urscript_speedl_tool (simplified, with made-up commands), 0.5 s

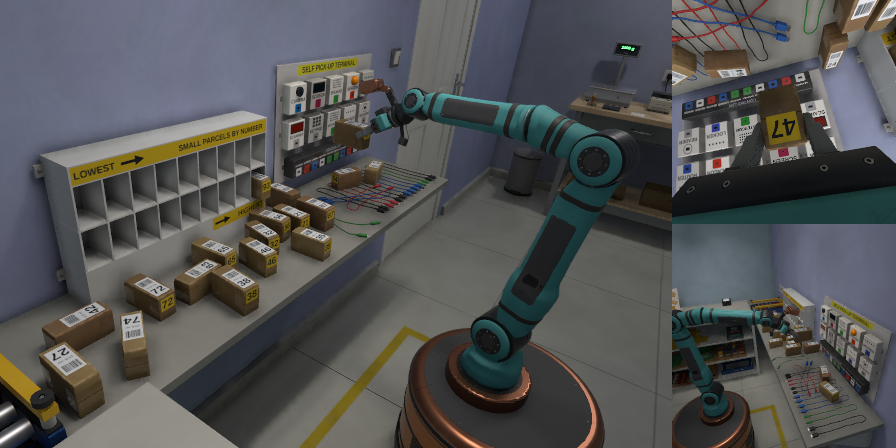R 135 441 1541, -66 60 46, -58 0 -82, 52. Base. Camera 728, 4 46 89, 100 -9 0

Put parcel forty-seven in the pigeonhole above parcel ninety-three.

speedl(in_tool([0.008, 0.240, 0.011, -0.01, 0.00, -0.02]), a=5)
rq_move(144)
set_base([0.000, 0.000, 0.000])
